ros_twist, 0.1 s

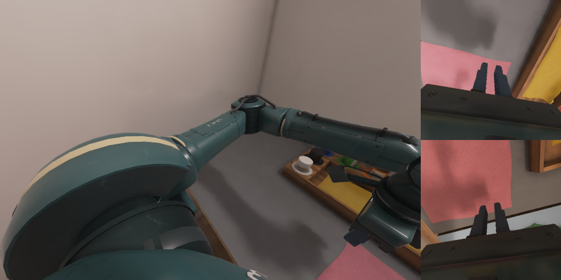R 396 -200 89, 7 0 -100, 100 -3 7, 15. L 401 6 88, 6 0 -100, 100 -2 6, 15. Base. Camera 78 73 423, 45 68 -58, 83 -56 0

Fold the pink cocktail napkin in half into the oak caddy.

right_twist: {linear: {x: -0.133, y: -0.054, z: -0.042}, angular: {x: 0.08, y: 0.14, z: -0.05}}
right_gripper: {position: 0.015}
left_twist: {linear: {x: -0.131, y: -0.067, z: -0.043}, angular: {x: -0.03, y: 0.14, z: -0.07}}
left_gripper: {position: 0.015}
cmd_vel: {linear: {x: 0.000, y: 0.000}, angular: {z: 0.00}}
